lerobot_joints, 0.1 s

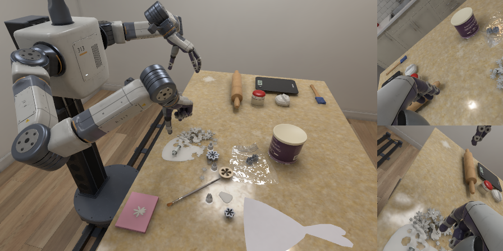R joints 65 48 -47 93 98 -86 -40, 548 -208 133, 0 0 -100, 17 98 0, 40, tips 15 9 124, 15 85 125, 6 44 74, -10 40 66, -22 39 59. L joints 90 31 -68 117 62 -104 76, 507 69 213, 0 0 -100, -100 0 0, 96, tips 15 12 123, 21 -106 124, 4 -106 125, -13 -107 122, -28 -104 102. Torso joints 699. Base. Camera 731 -769 563, -19 78 -60, 97 23 0
{"right_j1.pos": 65.1, "right_j2.pos": 47.9, "right_j3.pos": -46.6, "right_j4.pos": 92.9, "right_j5.pos": 98.4, "right_j6.pos": -86.3, "right_j7.pos": -40.2, "right_grip.pos": 42, "right_thumb_x.pos": 14.7, "right_thumb_y.pos": 8.8, "right_thumb_z.pos": 124.3, "right_index_x.pos": 14.8, "right_index_y.pos": 84.7, "right_index_z.pos": 125.3, "right_middle_x.pos": 6.3, "right_middle_y.pos": 43.5, "right_middle_z.pos": 74.2, "right_ring_x.pos": -10.0, "right_ring_y.pos": 39.9, "right_ring_z.pos": 65.9, "right_little_x.pos": -21.8, "right_little_y.pos": 38.9, "right_little_z.pos": 59.2, "left_j1.pos": 90.1, "left_j2.pos": 30.8, "left_j3.pos": -68.0, "left_j4.pos": 116.8, "left_j5.pos": 62.1, "left_j6.pos": -104.2, "left_j7.pos": 76.3, "left_grip.pos": 100, "left_thumb_x.pos": 15.0, "left_thumb_y.pos": 12.0, "left_thumb_z.pos": 123.1, "left_index_x.pos": 21.1, "left_index_y.pos": -105.6, "left_index_z.pos": 124.2, "left_middle_x.pos": 4.0, "left_middle_y.pos": -106.2, "left_middle_z.pos": 125.3, "left_ring_x.pos": -12.6, "left_ring_y.pos": -106.9, "left_ring_z.pos": 121.5, "left_little_x.pos": -28.2, "left_little_y.pos": -104.4, "left_little_z.pos": 102.2, "t1.pos": 699.1, "forward.pos": 0.0, "left.pos": 0.0, "turn_left.pos": 0.0}

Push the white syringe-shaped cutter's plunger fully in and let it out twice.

{"right_j1.pos": 65.5, "right_j2.pos": 47.8, "right_j3.pos": -46.4, "right_j4.pos": 92.8, "right_j5.pos": 98.6, "right_j6.pos": -86.8, "right_j7.pos": -39.9, "right_grip.pos": 42, "right_thumb_x.pos": 14.6, "right_thumb_y.pos": 8.9, "right_thumb_z.pos": 124.3, "right_index_x.pos": 14.8, "right_index_y.pos": 84.5, "right_index_z.pos": 125.3, "right_middle_x.pos": 6.3, "right_middle_y.pos": 43.5, "right_middle_z.pos": 74.3, "right_ring_x.pos": -10.0, "right_ring_y.pos": 39.9, "right_ring_z.pos": 65.8, "right_little_x.pos": -21.2, "right_little_y.pos": 39.0, "right_little_z.pos": 58.3, "left_j1.pos": 90.1, "left_j2.pos": 30.7, "left_j3.pos": -68.0, "left_j4.pos": 116.7, "left_j5.pos": 62.1, "left_j6.pos": -104.2, "left_j7.pos": 76.3, "left_grip.pos": 100, "left_thumb_x.pos": 15.0, "left_thumb_y.pos": 12.0, "left_thumb_z.pos": 123.1, "left_index_x.pos": 21.1, "left_index_y.pos": -105.6, "left_index_z.pos": 124.2, "left_middle_x.pos": 4.0, "left_middle_y.pos": -106.2, "left_middle_z.pos": 125.3, "left_ring_x.pos": -12.6, "left_ring_y.pos": -106.9, "left_ring_z.pos": 121.5, "left_little_x.pos": -28.2, "left_little_y.pos": -104.3, "left_little_z.pos": 102.2, "t1.pos": 699.1, "forward.pos": 0.0, "left.pos": -0.1, "turn_left.pos": 0.0}
